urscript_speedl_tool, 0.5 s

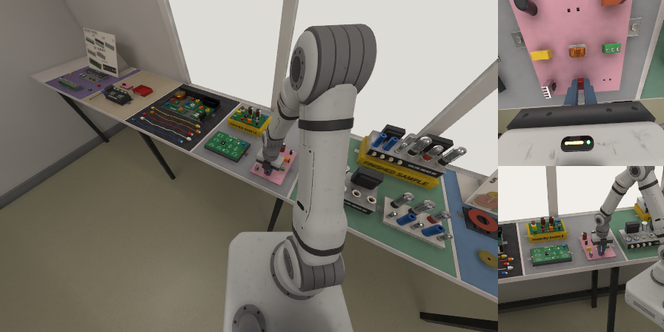R 90 655 457, 0 100 0, 87 0 -49, 10. Base. Head 0 53. Camera 682, 0 80 60, 100 0 0

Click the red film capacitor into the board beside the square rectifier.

speedl(in_tool([0.006, -0.093, -0.093, 0.00, 0.00, 0.49]), a=5)
rq_move(255)
set_base([0.000, 0.000, 0.000])
set_head([0.00, 0.00])
